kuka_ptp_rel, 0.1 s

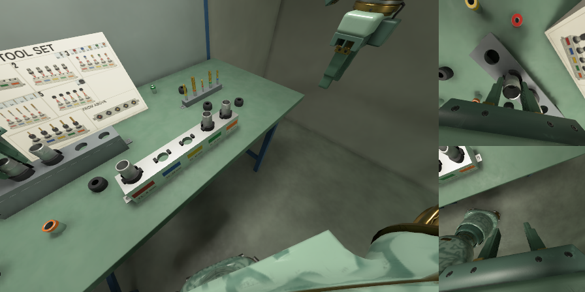R joints 158 70 -120 107 163 -134 64, 433 -388 251, 0 0 -100, 36 -93 0, 49. L joints 123 63 -108 91 -117 109 -126, 535 405 109, 0 1 -100, 88 -47 -1, 35. Torso joints 215. Base. Camera 194 -24 422, 59 -20 -78, -32 -95 0

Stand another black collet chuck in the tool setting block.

R: PTP_REL {A1 0.02, A2 0.05, A3 -0.01, A4 0.01, A5 0.01, A6 -0.03, A7 0.00}
L: PTP_REL {A1 0.12, A2 0.09, A3 -0.03, A4 0.32, A5 -0.14, A6 0.12, A7 0.18}
L: GRIP(21.1)
